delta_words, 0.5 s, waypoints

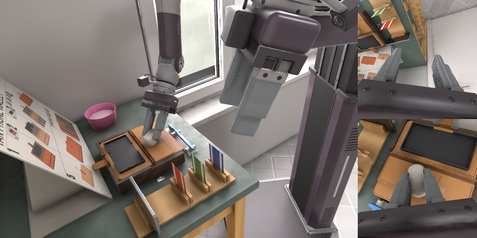R -133 433 577, -34 71 -61, -88 0 48, 27. L 54 175 268, -33 94 -1, 5 0 -100, 59. Base. Camera 499, -7 56 83, 99 12 0

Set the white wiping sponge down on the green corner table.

R left 35 up 9 away 60 tipaway 1 close 1 L right 1 near 1 B501500500
